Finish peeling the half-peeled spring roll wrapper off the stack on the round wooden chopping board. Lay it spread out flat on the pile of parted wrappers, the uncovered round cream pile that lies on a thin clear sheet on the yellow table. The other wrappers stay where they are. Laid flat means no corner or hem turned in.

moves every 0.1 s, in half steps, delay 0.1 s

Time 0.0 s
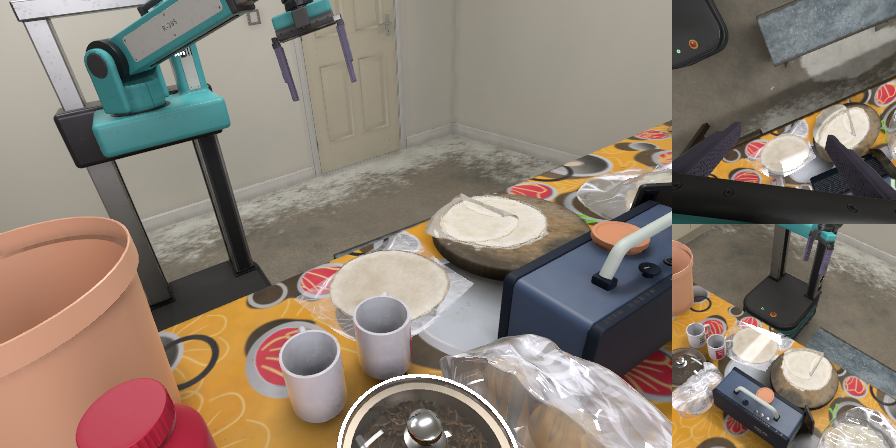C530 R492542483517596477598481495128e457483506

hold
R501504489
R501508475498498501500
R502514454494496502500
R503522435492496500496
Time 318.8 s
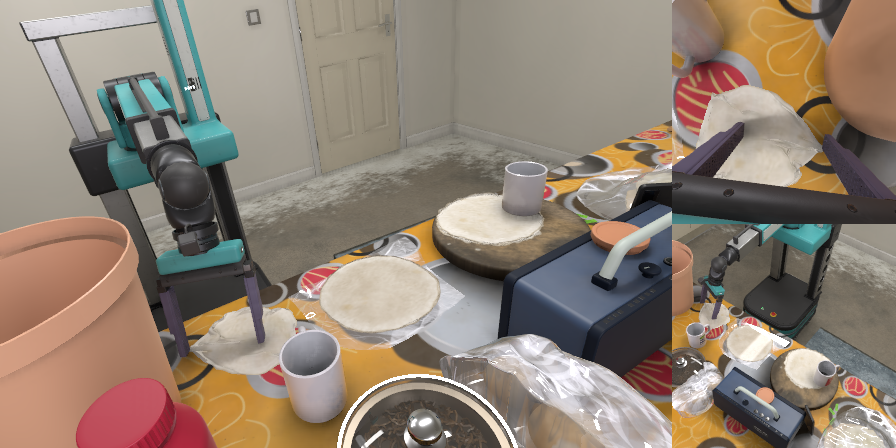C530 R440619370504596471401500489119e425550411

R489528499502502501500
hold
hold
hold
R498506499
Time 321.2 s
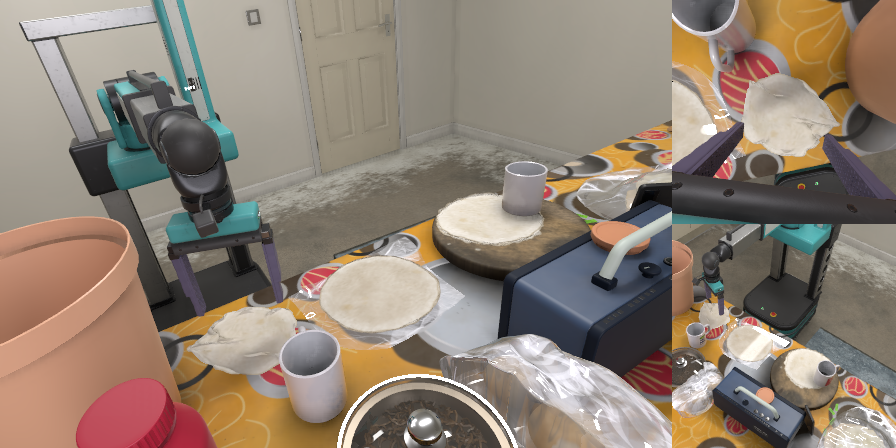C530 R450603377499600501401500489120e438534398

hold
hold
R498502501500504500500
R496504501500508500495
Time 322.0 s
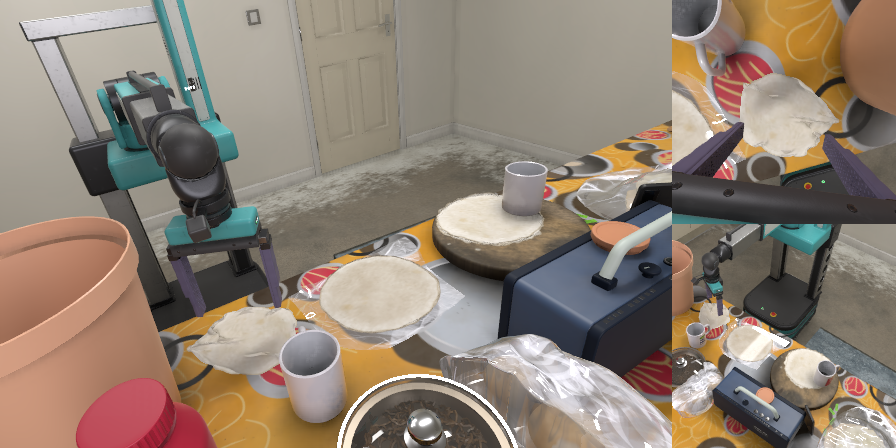C530 R449605377499600501400500498112e437535398

R492510502500528500500
R492510500500532500488
R492510500498536501500
R490510501498536501494
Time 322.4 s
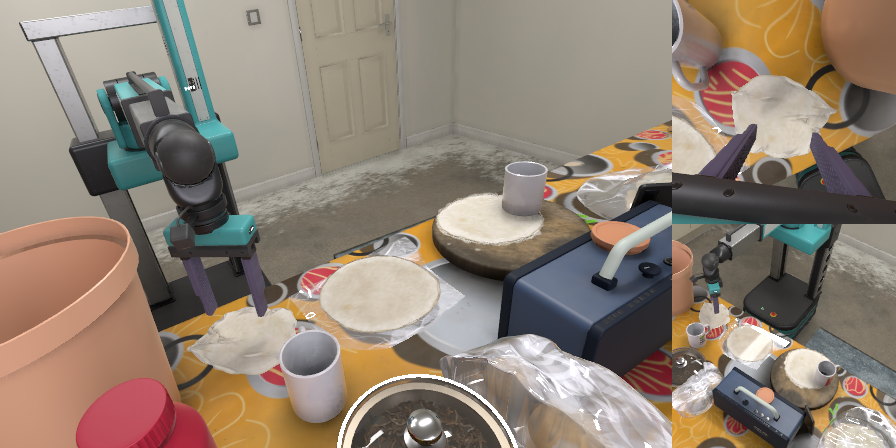C530 R447607377500600501402500520081e435537398

R490510503500532500500
R492510500500528500500
R494510500500522500500
R496510501500516500500
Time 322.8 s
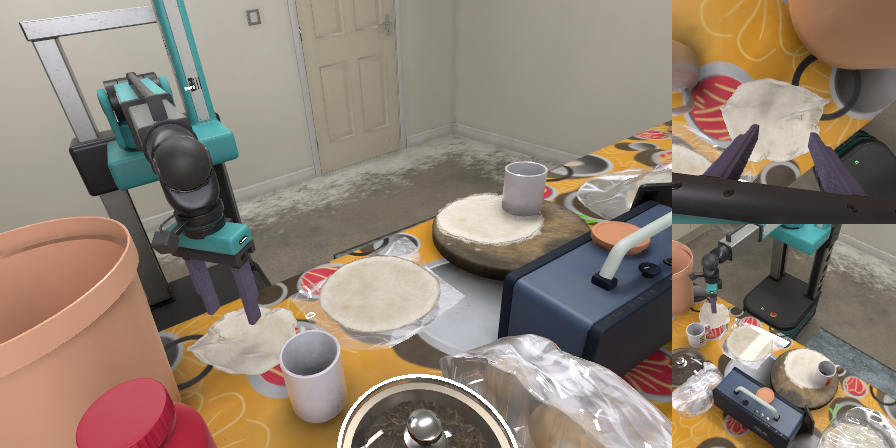C530 R445609377500600500409499541075e434539399

R496508501500510500500
R498508501500506500500
R498516501
R500524500500502500504
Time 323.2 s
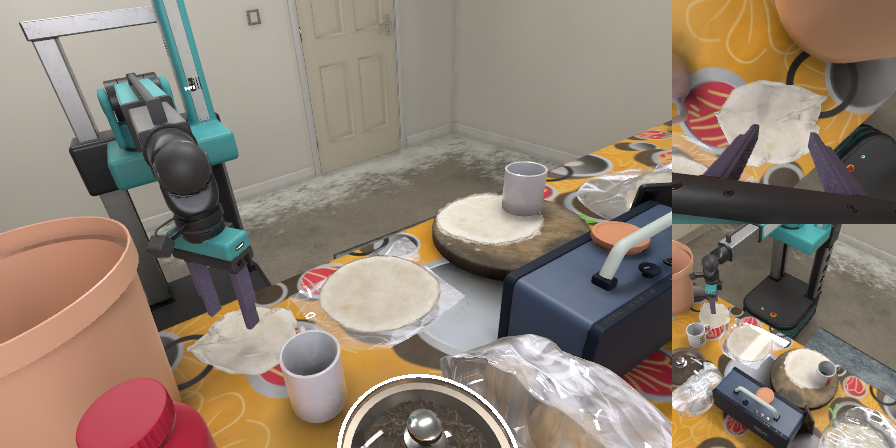C530 R445611378500600500412499547075e433540399

R500528500
R500528500500500500505
R500524500
R500520500
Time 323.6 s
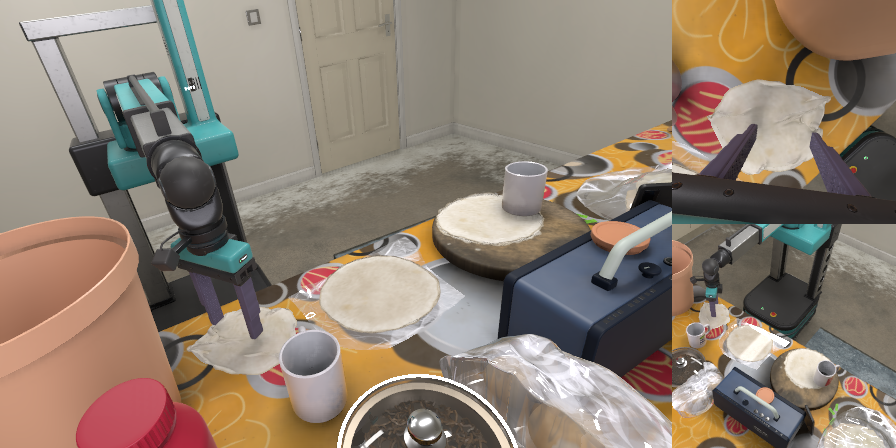C530 R445617378500600501412499548080e433545399

R500512500
hold
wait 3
R500498500
R500496500
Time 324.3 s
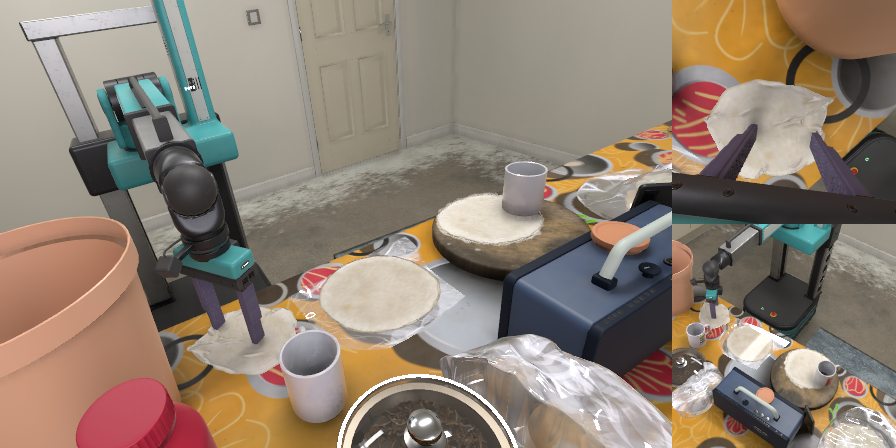C530 R445619378500600500412499548080e433548399

hold
hold
hold
R500502500
R500508500
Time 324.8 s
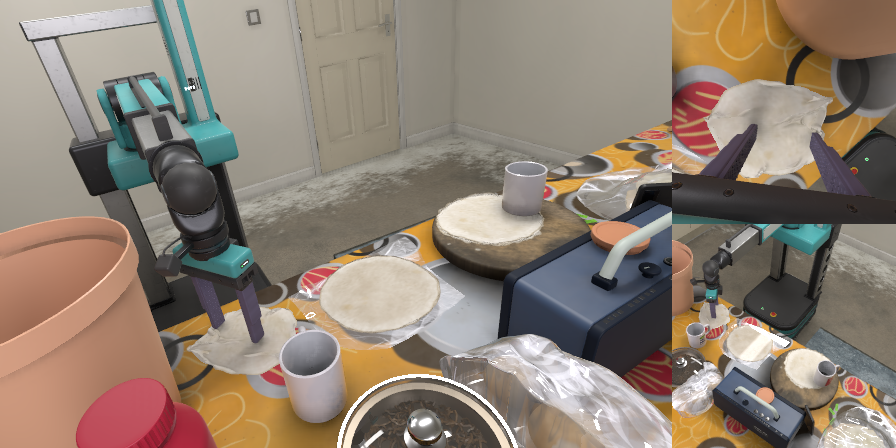C530 R445618378500600500412499548080e433547399

R500514500
R499516498
R499516498
R499520498
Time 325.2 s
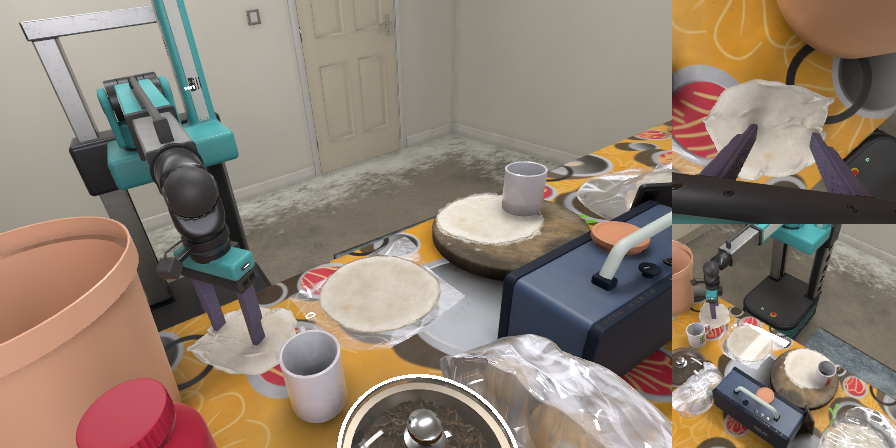C530 R445620378500600500412500548080e433548399

R500522500
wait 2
R499524498
R499526498
R498528501501500502507
R496528501
R492528502502500501513
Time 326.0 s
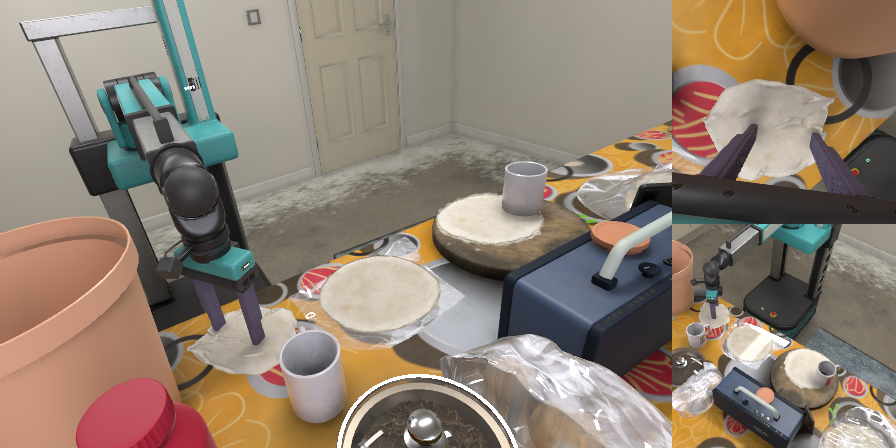C530 R445620378500600500412500548080e433549399

R490528503
R487530506502498501519
R491528505
R491530505501500502508
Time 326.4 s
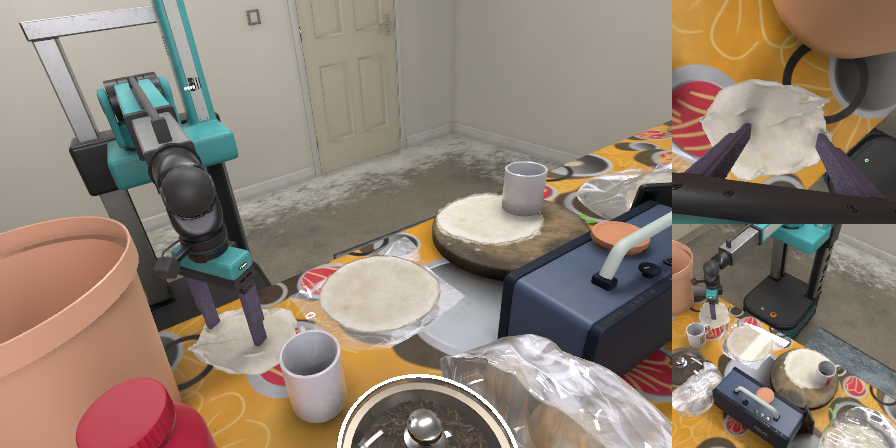C530 R443620378500600500412500548099e432549400

R489530505
R491530505502500501508
R489528505
R488530503501500502508
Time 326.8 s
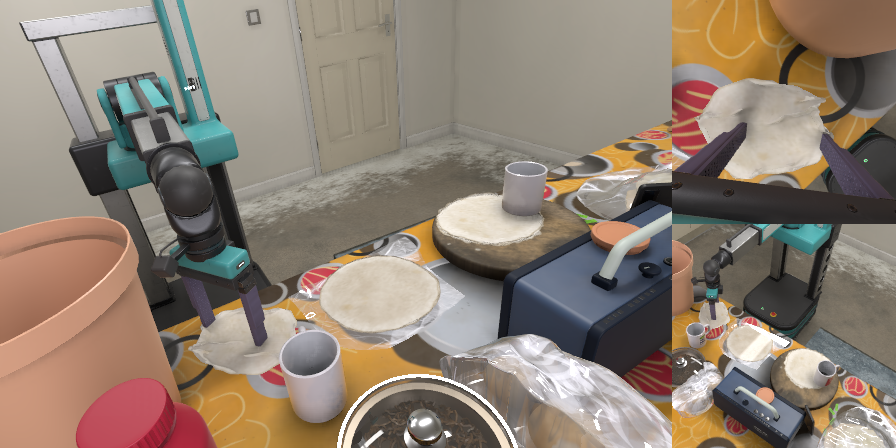C530 R442620379500600500412500548112e431549400

R487530506
R490530503
hold
hold
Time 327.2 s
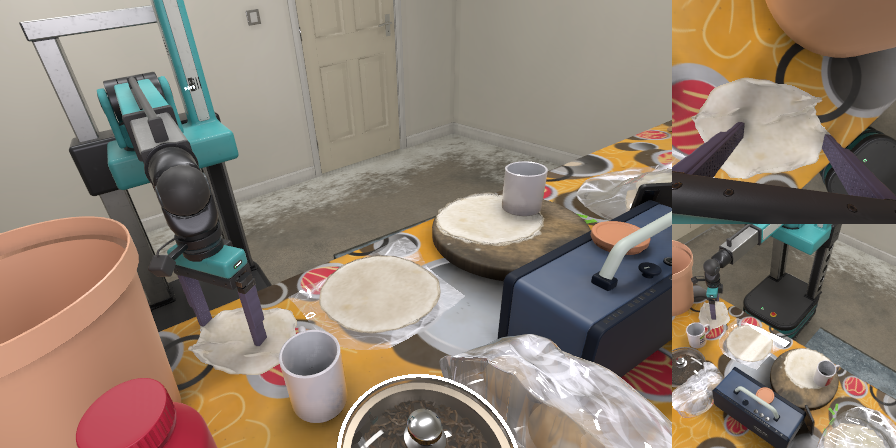C530 R441620379500600500412500548119e430549401

hold
R498500499
R498492501
R506472498
R514450498
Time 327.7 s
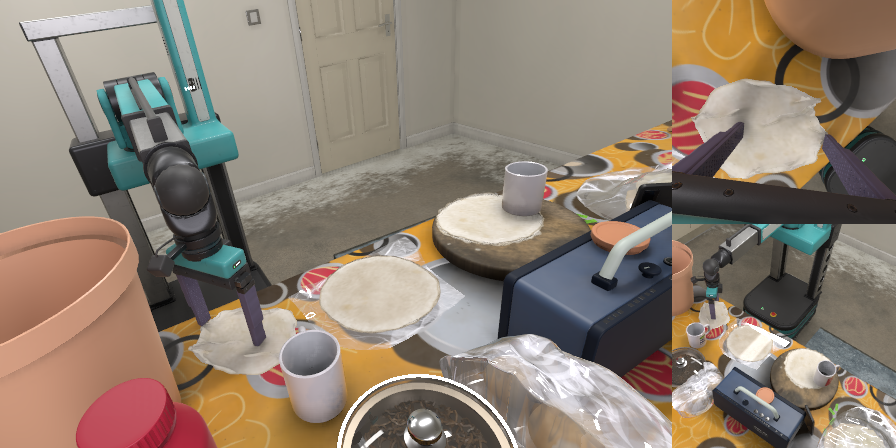C530 R441619379499600500412499548120e430548401

R523440492
R528446490
R531454491
R529464492
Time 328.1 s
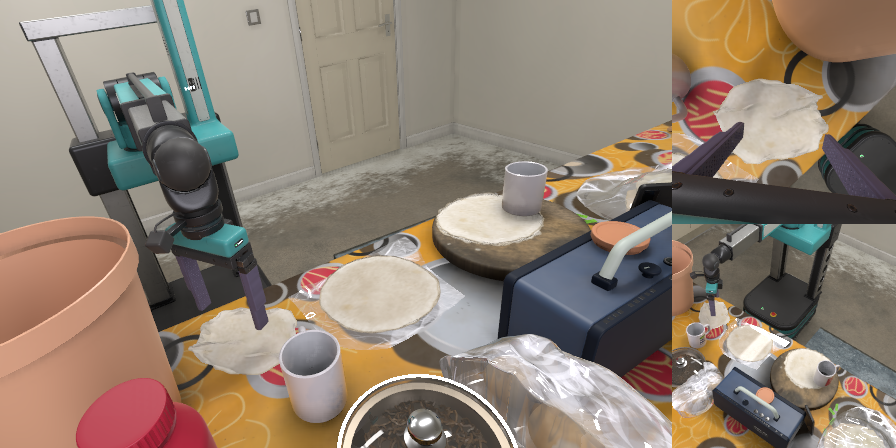C530 R445608378499600500412499548120e433538400

R517480495
R506494498
hold
hold
hold
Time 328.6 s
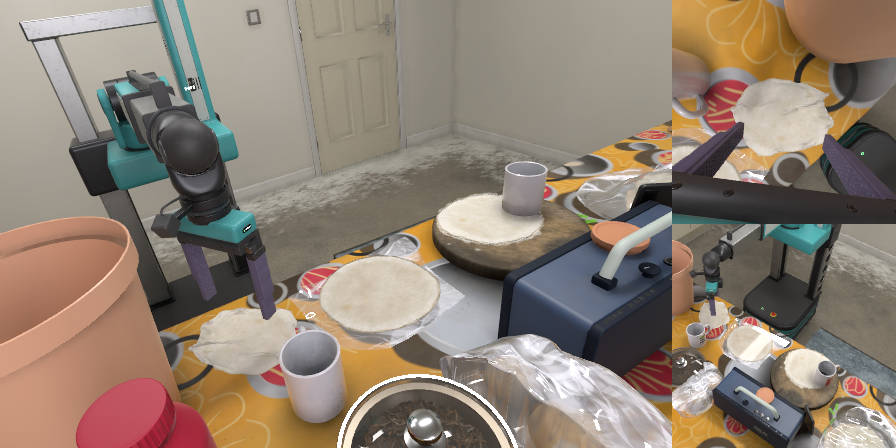C530 R449603377499600500412499548120e437534399

hold
R499502498
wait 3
R501502502502502499500
R501502502502504499500
R501502502500506500500
R499502502500508500497
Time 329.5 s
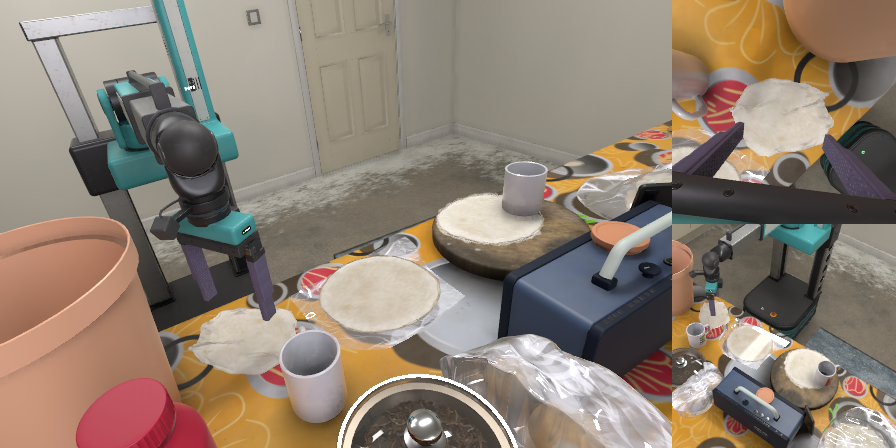C530 R449604377499600501413499549120e437534398

R499502504500510500500
R499502502500512500500
R501504504500514500500
R501504504500516500491
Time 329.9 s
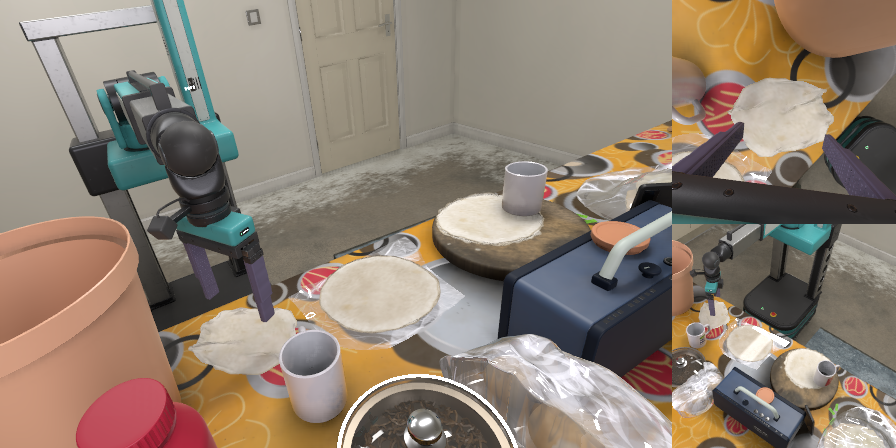C530 R449604378499600501416499555118e437535399

R501504504500516500500
R499502504500518500495
R499502504500522500500
R499504504500524500493
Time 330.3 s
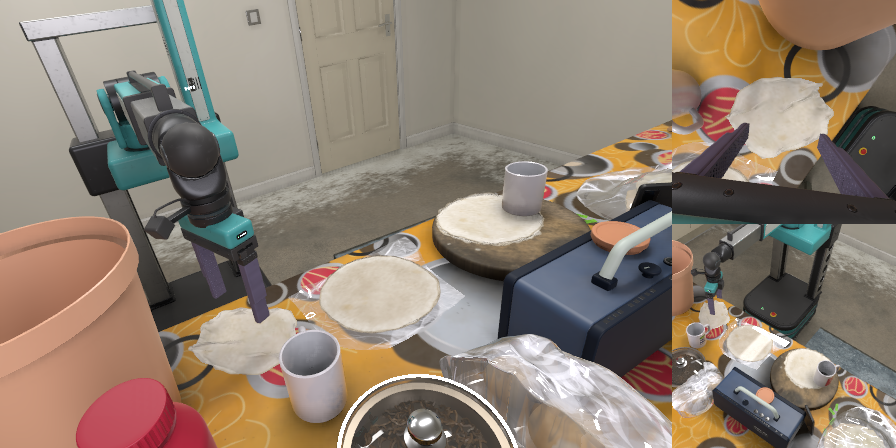C530 R449605379499600501423499564104e437535399

R499504504500526500500
R499504504500528500492
R501504504500530500500
R502504506500532500492
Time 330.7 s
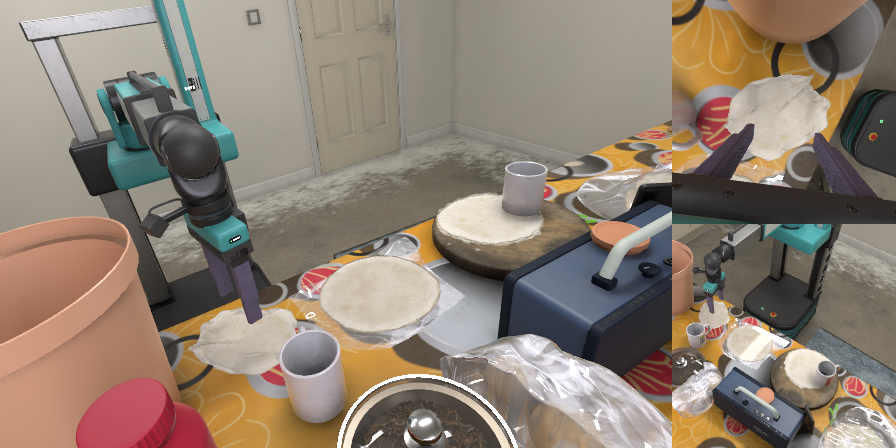C530 R448606379499600501437499578089e436536400

R500504506500534500500
R500504506498536501491
R499506504498536501500
R500506506500538500493
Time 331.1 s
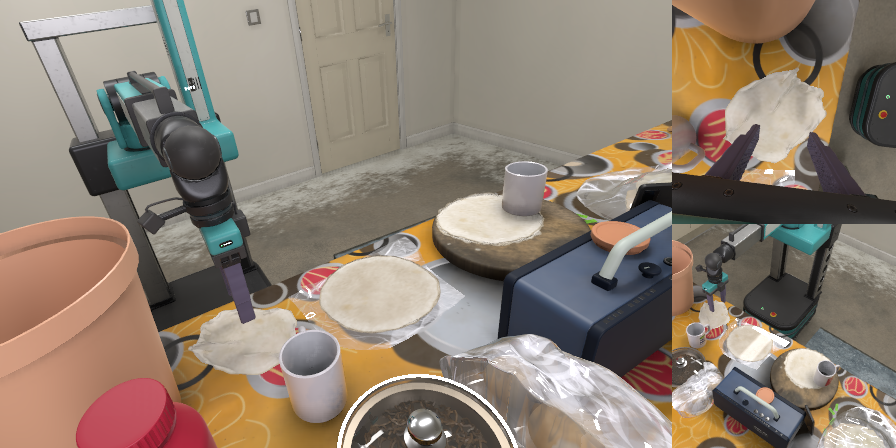C530 R449607381499600501458499591072e436537402

R500504506500538500500
R500504506500536500494
R499504504500532500500
R499504504499530498497
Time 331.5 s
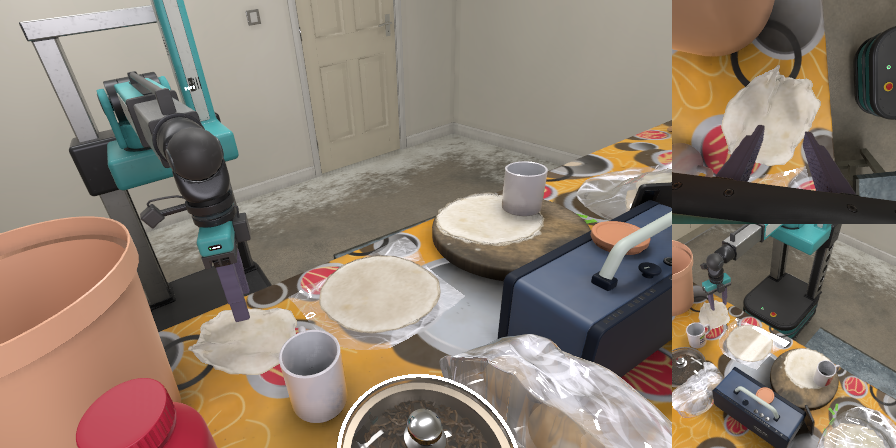C530 R448608382499600501484499599059e436538403

R499504504499528498500
R499506504500526500500
R501506504500524500500
R501504504500520500500
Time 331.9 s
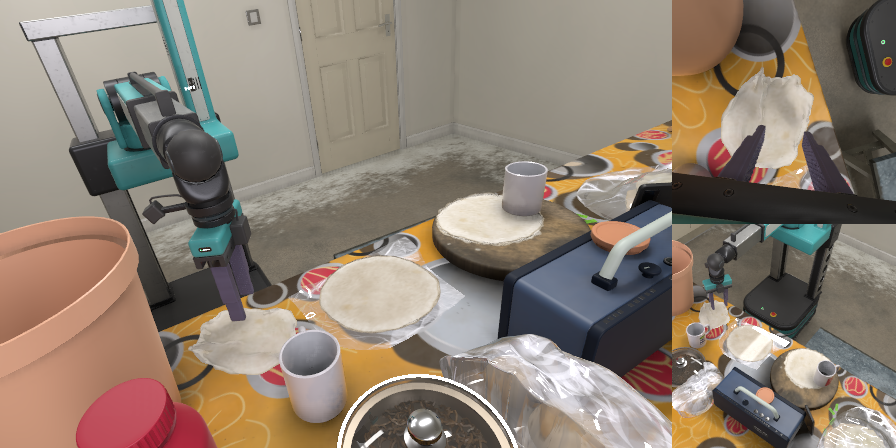C530 R448608383500600500502500600056e435539404

R499504504500518500500
R499504504500516500500
R499504502500514500500
R501504502500512500500
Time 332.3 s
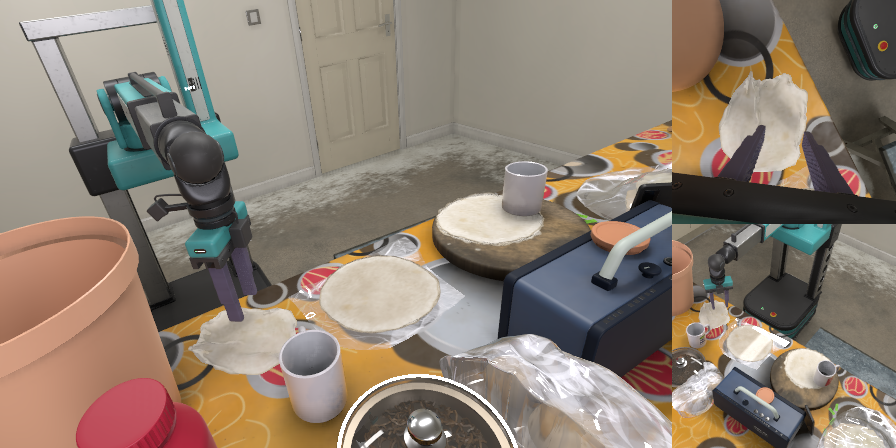C530 R448610384500600500518500598056e435539405

R501504502500510500500
R501504502500506500500
hold
R501504502
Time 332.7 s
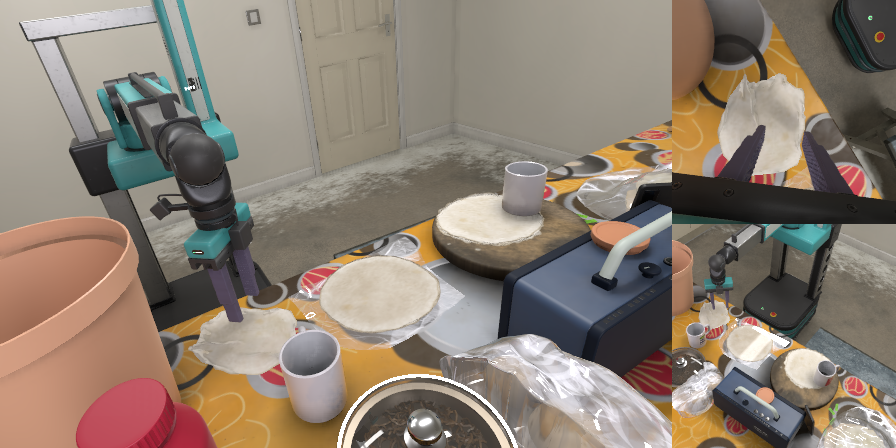C530 R448610384500600500525500597056e435540405

R501514502
R500522500500500500503
R500528500
R500528500500500500504
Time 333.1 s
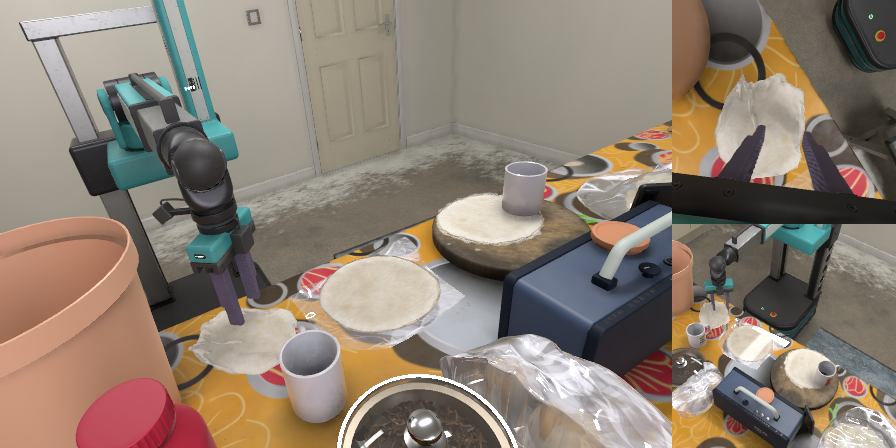C530 R448613384500600500526500597056e435543405

R500524500
R500520500
R500512500
hold
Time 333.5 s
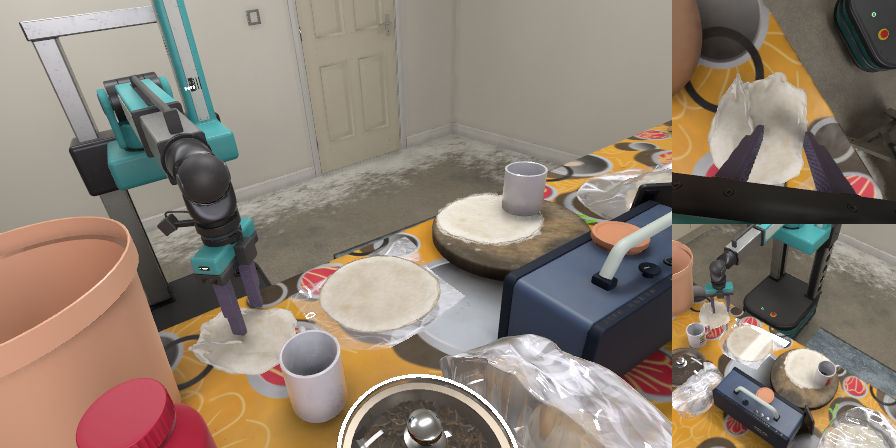C530 R448618384500600500526499597060e435547405

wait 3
R500498500
hold
R500498500
hold
hold
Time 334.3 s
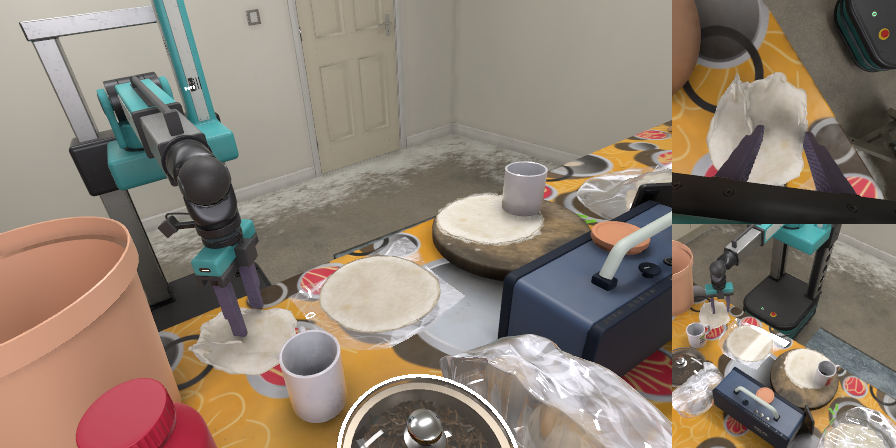C530 R448618384500600500526500597060e435547405

hold
R500504500
R500508500
R500512500
R500514500
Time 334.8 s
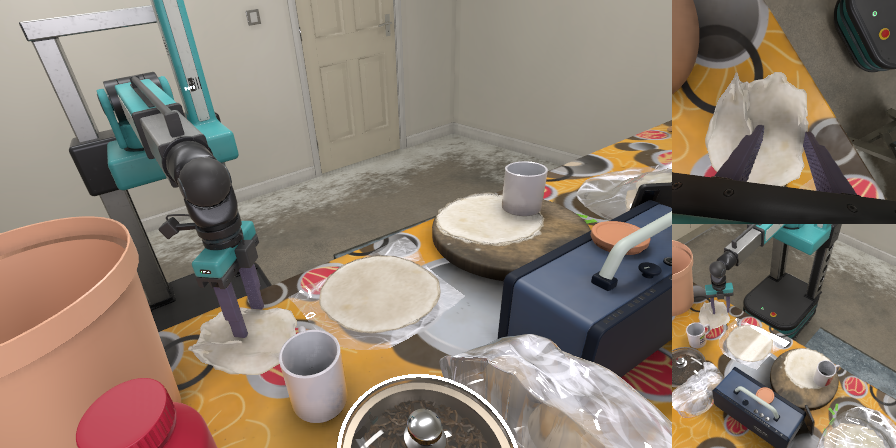C530 R448620384500600500526500597060e435548405

R500516500
R500522500
R500524500
hold
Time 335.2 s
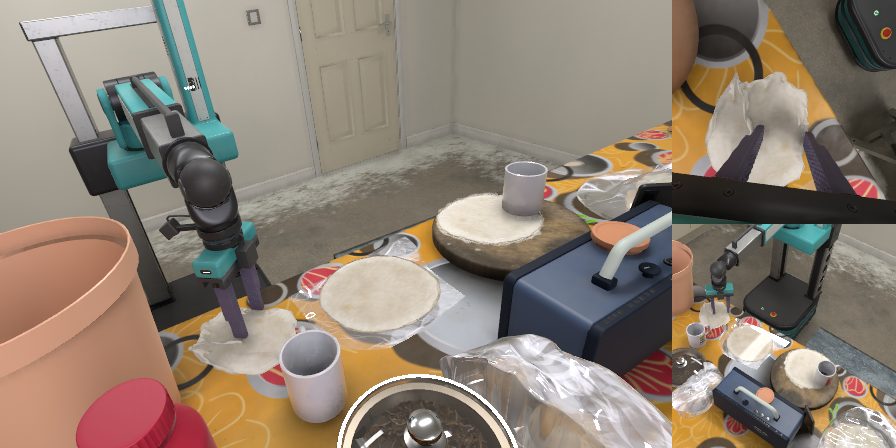C530 R448620384500600500526500597060e435549406

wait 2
R500526500
R501528502502500499507
R501528504
R502530508502500501513
R503530512
R503530510502500499513
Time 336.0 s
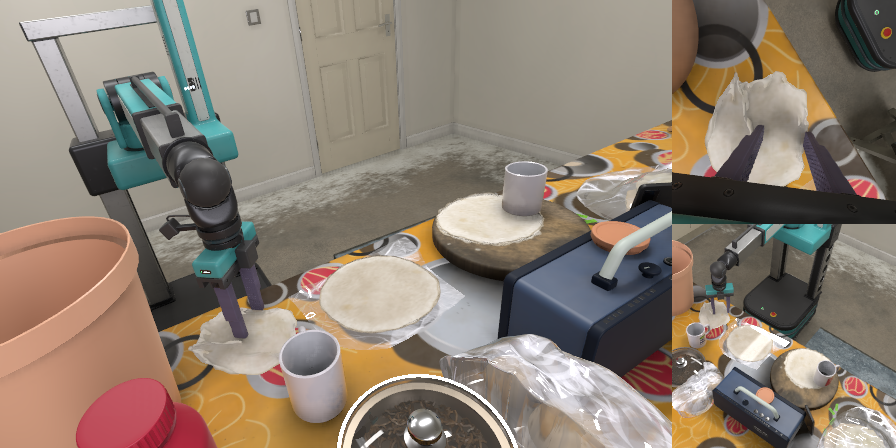C530 R448620385500600500526500597067e436549406

R503530510502500499500
R503530510502500499507
R503530512
R503530510502502501507
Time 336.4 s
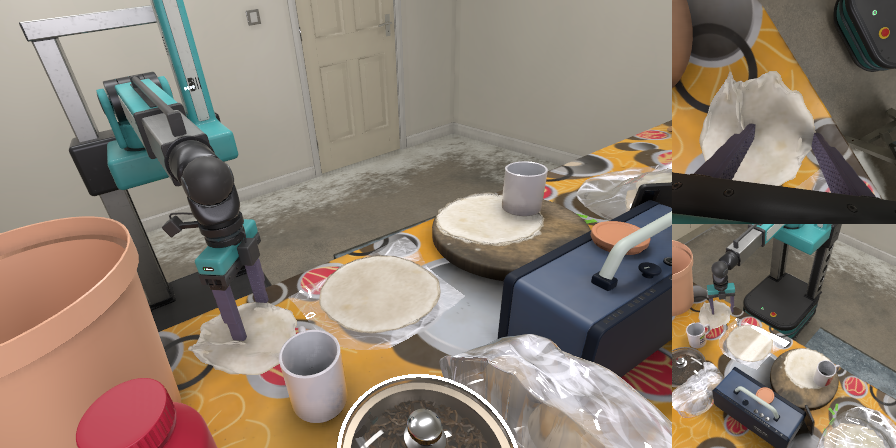C530 R449620386500600500525500597086e436549408

R504530513
hold
R503530510502500499500
hold
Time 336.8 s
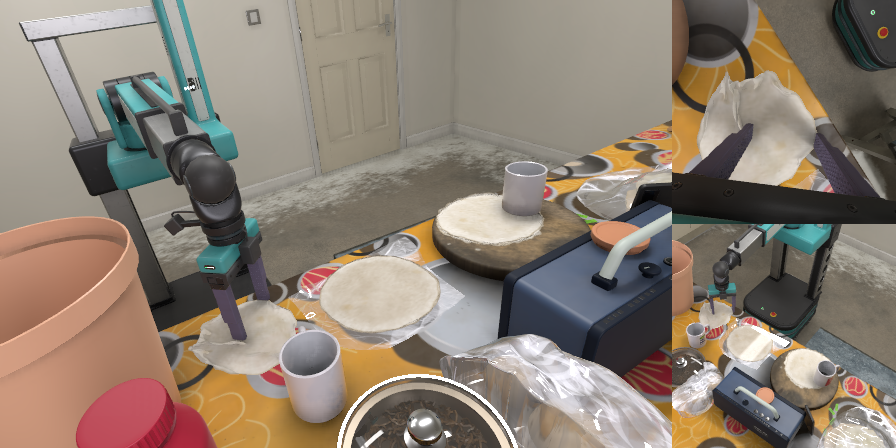C530 R449620387500600500526500597093e436549408

hold
hold
R502504501
R503500503
R503484497
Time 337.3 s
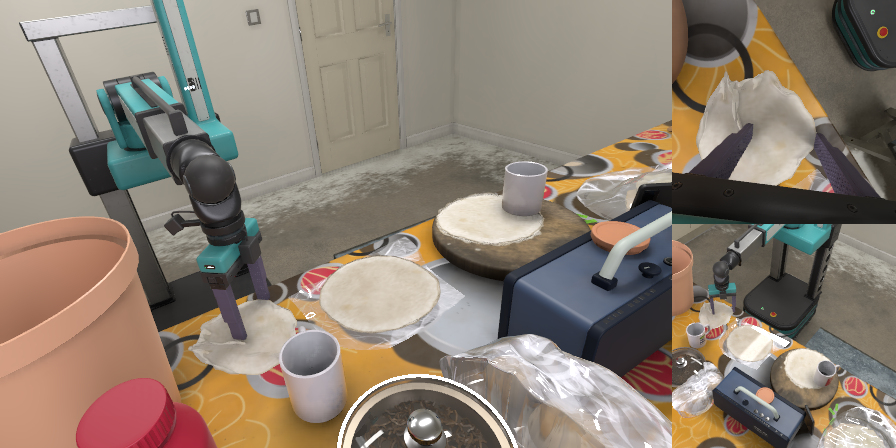C530 R449620388500600500526500597093e436548408

R501462489
R502452479
R505454472
R505456467
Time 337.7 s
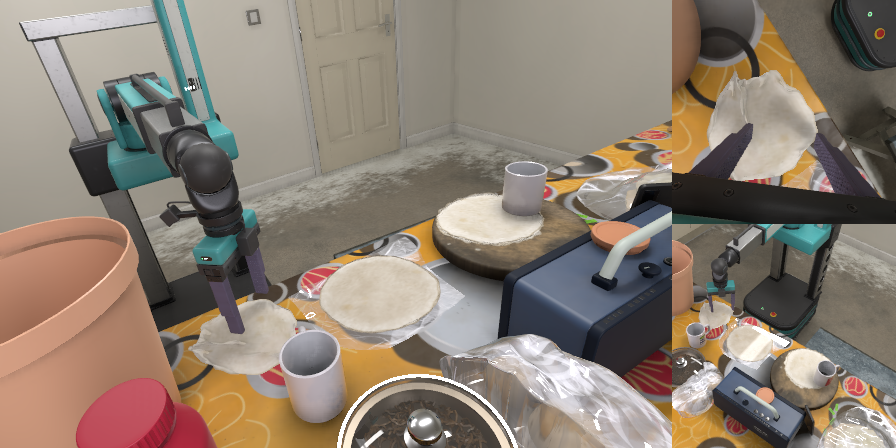C530 R450613385500600501526499597093e436543406

R507460465
R505468467
R505476472501500502500
R503488482
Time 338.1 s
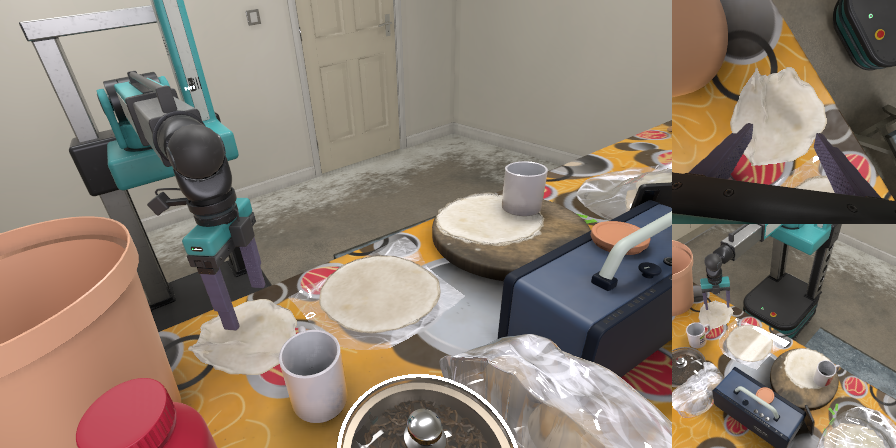C530 R451605379500600501526499597093e438536400

hold
R500500500
hold
hold
R493504498501496502500
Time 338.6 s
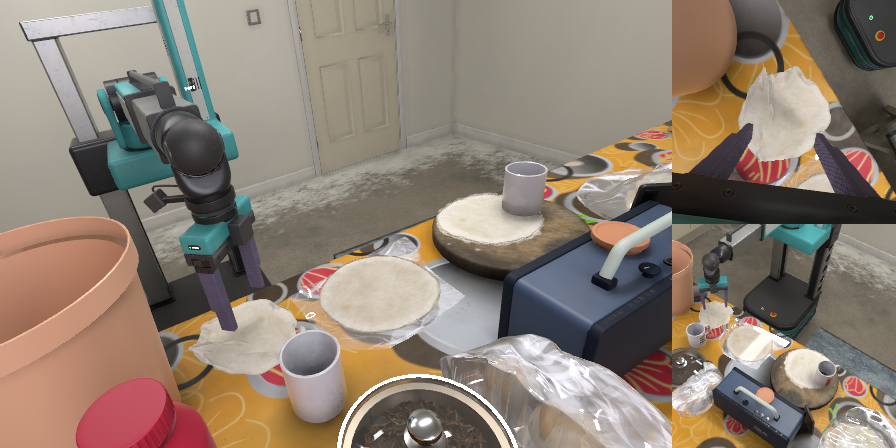C530 R451603376499600501526499597093e439534397

R484506496500494506492
R478506494501490510500
R473508491500484515479
R466510489502478520500
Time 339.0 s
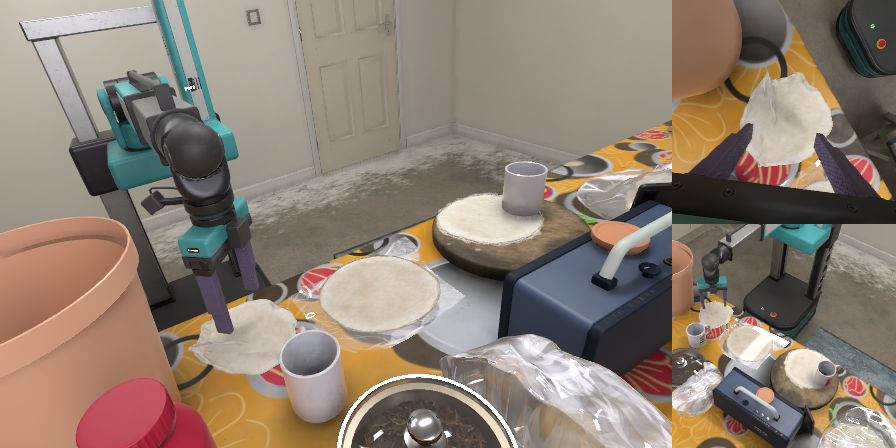C530 R449604376497600501523500597093e439535397

R462510490501476525468
R461510488501474527500
R461510488501472525497
R466510489500476523500
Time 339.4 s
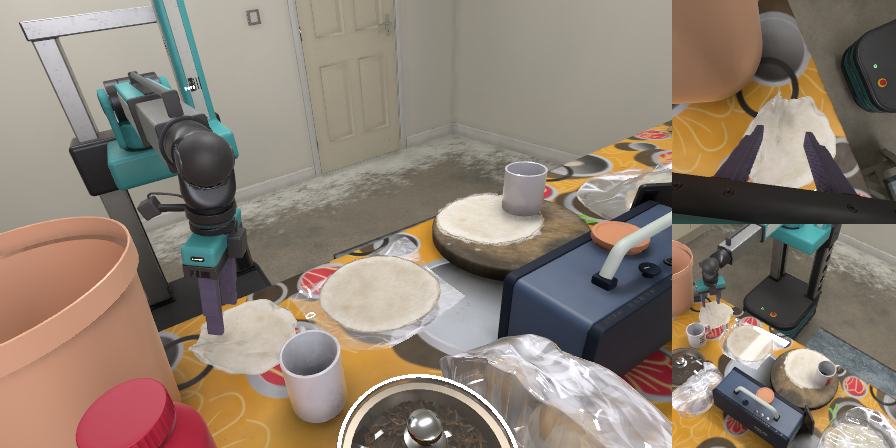C530 R441606374480598500505501600061e442538395

R468510490501482518500
R477512492501488512500
R484514494500494506500
R491518496
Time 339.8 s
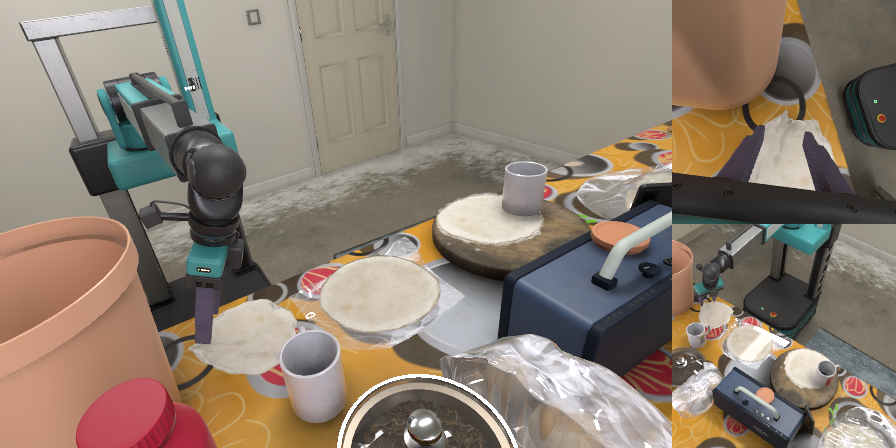C530 R435609372467594497491500600058e444542395

R496524499501500502504
R500528500500500500500
R502530499500500500506
R500526500
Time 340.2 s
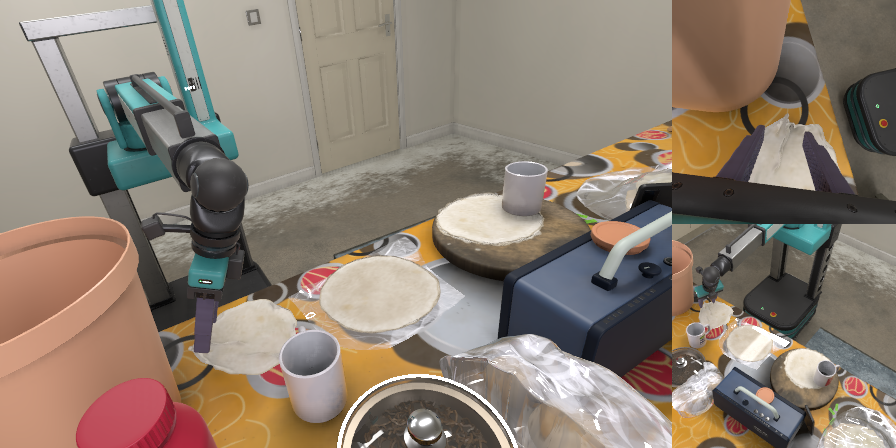C530 R433613371466594497490500599058e444546395

R500520500
R500512500
hold
hold
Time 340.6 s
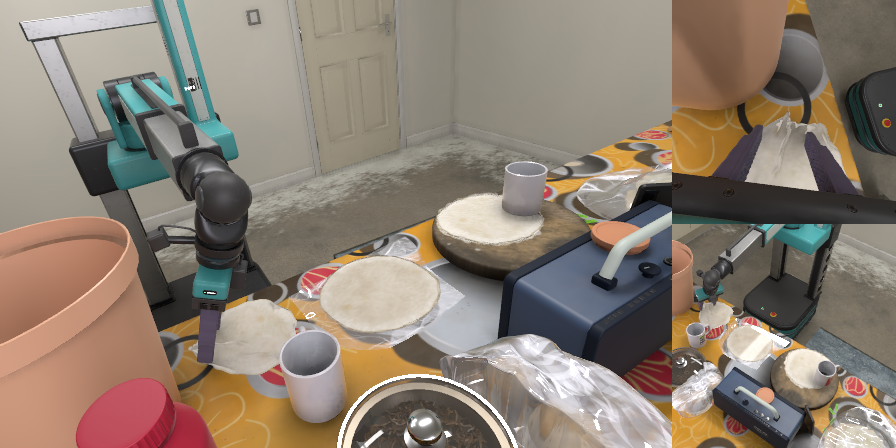C530 R433618371466594496490500599064e444550395

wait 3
R500504500
R500508500
R500512500
R500514500
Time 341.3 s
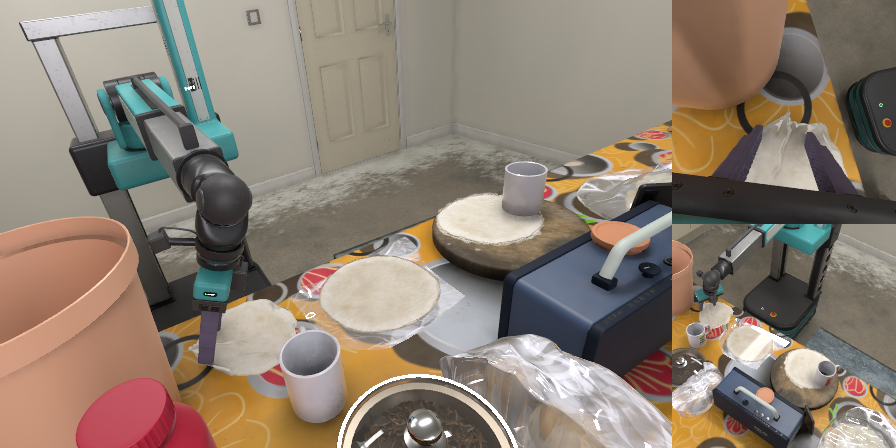C530 R433618371466594496490500599064e444551395

R500518500
R500522500
R500524500
hold
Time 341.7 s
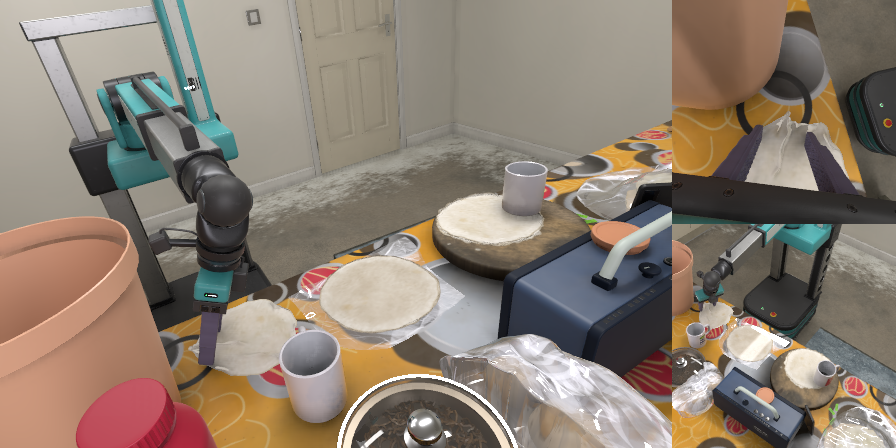C530 R433619371466594496490500599064e444552395

hold
R500526500
R500528500
R500528500502500499506
R501530498
R501530496502500499512
hold
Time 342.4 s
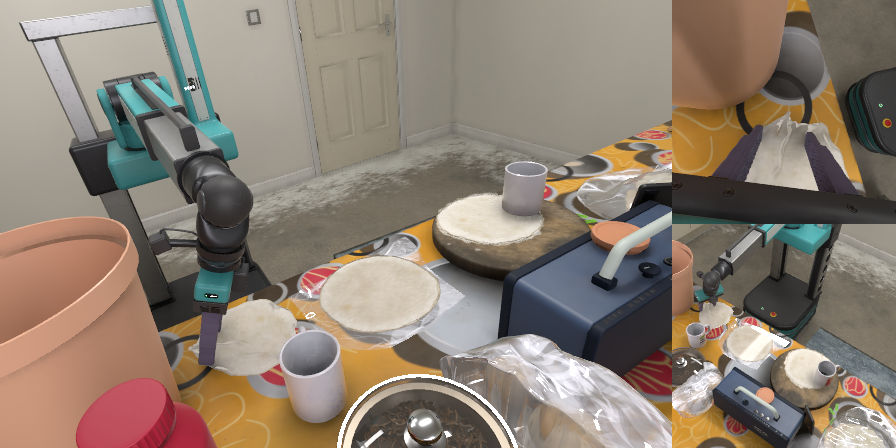C530 R433619371466594497490500599064e445552394

R501530496502502499507
R500530494
R500530494502502499506
R500530494
